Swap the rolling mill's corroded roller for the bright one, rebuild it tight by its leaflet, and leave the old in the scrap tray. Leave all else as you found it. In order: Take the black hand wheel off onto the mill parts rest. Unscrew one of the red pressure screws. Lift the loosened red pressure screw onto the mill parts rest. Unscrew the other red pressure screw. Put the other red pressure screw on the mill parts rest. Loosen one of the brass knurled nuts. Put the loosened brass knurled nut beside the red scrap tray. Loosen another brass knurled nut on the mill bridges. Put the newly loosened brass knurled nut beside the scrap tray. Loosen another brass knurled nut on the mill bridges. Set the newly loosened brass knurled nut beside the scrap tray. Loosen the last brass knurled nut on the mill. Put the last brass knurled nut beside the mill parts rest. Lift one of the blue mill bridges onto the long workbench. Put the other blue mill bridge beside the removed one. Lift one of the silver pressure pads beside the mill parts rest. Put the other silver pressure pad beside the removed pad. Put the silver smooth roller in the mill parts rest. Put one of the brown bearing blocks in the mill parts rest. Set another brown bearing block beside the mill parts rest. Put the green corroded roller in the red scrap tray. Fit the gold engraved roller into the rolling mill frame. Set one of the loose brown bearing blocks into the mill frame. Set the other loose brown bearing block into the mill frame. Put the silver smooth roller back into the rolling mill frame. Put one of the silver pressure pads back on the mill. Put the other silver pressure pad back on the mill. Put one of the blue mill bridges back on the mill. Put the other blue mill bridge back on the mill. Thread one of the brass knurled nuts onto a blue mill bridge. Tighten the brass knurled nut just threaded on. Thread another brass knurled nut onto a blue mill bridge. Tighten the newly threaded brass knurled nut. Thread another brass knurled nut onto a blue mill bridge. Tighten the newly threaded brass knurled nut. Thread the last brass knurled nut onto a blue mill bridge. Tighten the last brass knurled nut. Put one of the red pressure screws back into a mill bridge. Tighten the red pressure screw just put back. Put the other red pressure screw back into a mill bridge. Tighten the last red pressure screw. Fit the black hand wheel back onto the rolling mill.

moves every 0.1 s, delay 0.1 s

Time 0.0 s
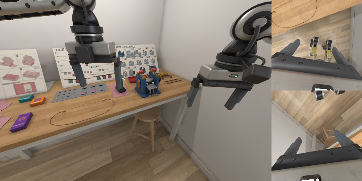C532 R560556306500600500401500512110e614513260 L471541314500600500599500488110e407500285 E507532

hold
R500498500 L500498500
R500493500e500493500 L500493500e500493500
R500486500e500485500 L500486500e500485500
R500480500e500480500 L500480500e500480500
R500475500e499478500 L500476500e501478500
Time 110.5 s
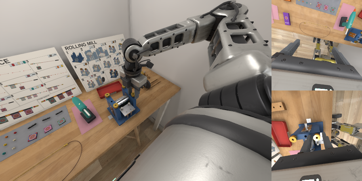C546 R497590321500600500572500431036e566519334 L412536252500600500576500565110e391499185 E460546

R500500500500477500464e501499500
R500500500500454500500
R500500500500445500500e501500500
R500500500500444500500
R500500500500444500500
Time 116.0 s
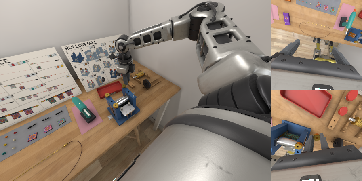C546 R486596352500600500539500592021e554519337 L412535252500600500576500565110e391499185 E460546

R497523509500550500500e492515504
R498526507500547500500
R499529504500529500500
R500531501501510501500
R500531500
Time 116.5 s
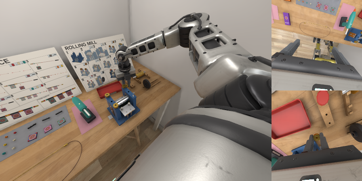C546 R485610356500600500590500543021e549525339 L412535252500600500576500565110e391499185 E460546

R500529500500500500500
R500518500
hold
hold
hold
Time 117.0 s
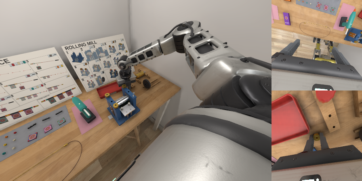C546 R485620356500600500591500542021e546531340 L412535252500600500576500565110e391499185 E460546

R500500500500500500515
hold
hold
hold
R500498500
R500489500
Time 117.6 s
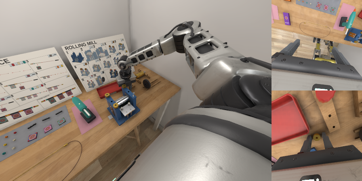C546 R485620356500600500591500542036e546531340 L412535252500600500576500565110e391499185 E460546

R500478499500502500500
R500469497500512500500
R500464494500523500500
R499460489500532500500
R499459485500539500500e508477495
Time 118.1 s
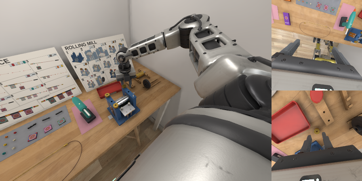C546 R485605354500600500598500519036e551523338 L412535252500600500576500565110e391499185 E460546

R499461482500542500500
R499464479499543500500
R499468477499543500500
R500474476499543500500
R499488477499540500500
